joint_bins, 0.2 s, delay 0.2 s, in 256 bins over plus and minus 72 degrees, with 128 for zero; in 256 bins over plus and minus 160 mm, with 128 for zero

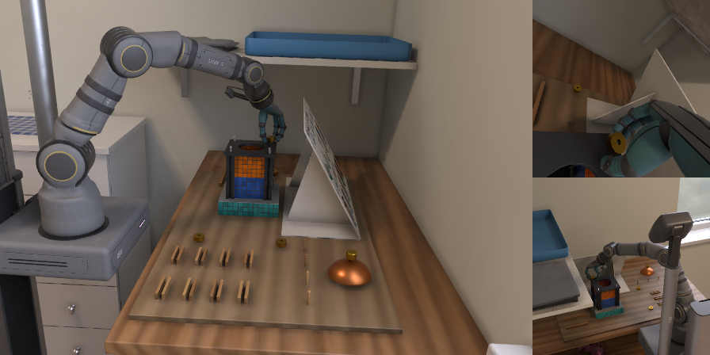R joints -13 25 29 85 -6 38 -11, 477 335 994, -1 -2 -100, 65 76 -2, 32, tips 13 17 104, 20 62 105, 5 62 105. Torso joints 495. Base. Camera 551 -955 1344, -6 94 -34, 100 7 3

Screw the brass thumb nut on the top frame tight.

121 148 134 99 124 159 97 86 128 131 128 128 125 128 128 125 128 128 128 128 128
